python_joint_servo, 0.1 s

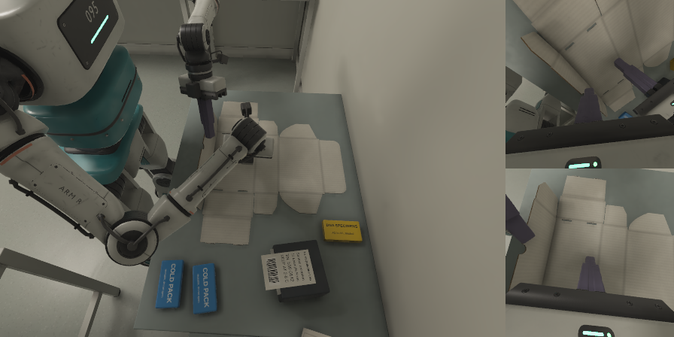R joints 42 27 -51 95 67 -84 -39, 448 -47 42, -3 43 -90, 100 -3 -5, 0. L joints 66 32 -84 125 -114 73 -30, 332 -12 107, 6 -39 -92, 85 -46 25, 0. Torso joints 405. Base. Camera 474 -518 703, -1 54 -84, 100 3 0
right.servo_j([0.730, 0.475, -0.897, 1.651, 1.168, -1.461, -0.674])
right.gripper.move(0.000)
left.servo_j([1.154, 0.554, -1.461, 2.175, -1.995, 1.277, -0.516])
left.gripper.move(0.000)
torso.move(0.405)
base.move(0.000, 0.000, 0.000)

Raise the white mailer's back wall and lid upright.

right.servo_j([0.835, 0.454, -0.927, 1.585, 1.055, -1.509, -0.611])
left.servo_j([1.173, 0.508, -1.539, 2.074, -2.032, 1.155, -0.986])
